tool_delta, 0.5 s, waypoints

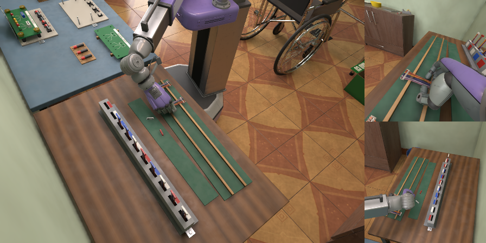R 8 782 634, 35 91 24, 55 0 -83, 6, tips 17 30 104, 18 65 105, 6 36 87, -9 31 78, -18 32 70. Base. Camera 1593, 6 81 58, 100 -7 0

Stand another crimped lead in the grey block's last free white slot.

R500500500500500500495t500503500i500496500m499500499r500500500l500501500 B500500500
